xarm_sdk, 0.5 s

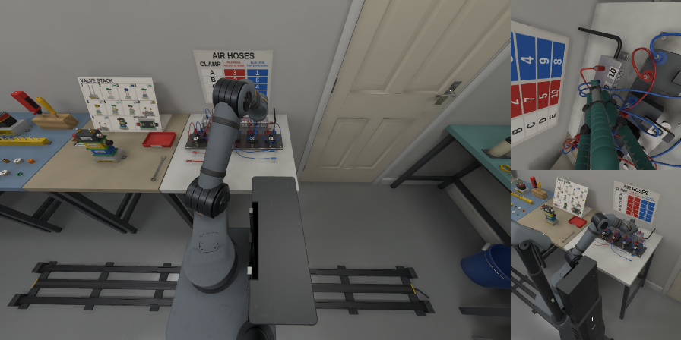R -61 -751 971, 1 -74 -67, -86 34 -39, 21. Base. Head -89 52. Camera -59 93 1548, 1 -61 -79, -100 -1 0
arm.set_servo_cartesian([-60.7, -751.4, 970.8, -150.0, -39.0, -131.8])
arm.set_gripper_position(142)
base.move(0.0, 0.0, 0.0)
head.move(-89.4, 52.0)

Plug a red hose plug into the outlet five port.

arm.set_servo_cartesian([-29.8, -708.4, 998.7, -150.1, -28.3, -138.8])
base.move(-0.2, 0.0, 0.0)
head.move(-89.3, 52.0)
